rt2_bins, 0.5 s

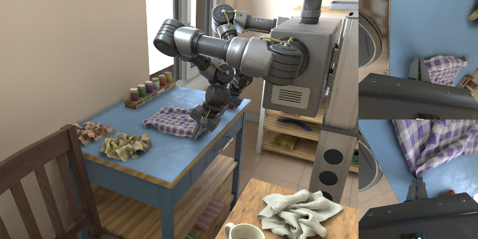R 389 -95 784, 43 0 -90, 90 0 43, 3. L 389 172 783, 42 0 -91, 91 0 42, 3. Base. Camera -118 1179 1385, 45 -78 -43, -87 -50 -1

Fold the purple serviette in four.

0 127 123 138 129 136 128 200 127 134 138 127 135 128 199 128 128 128
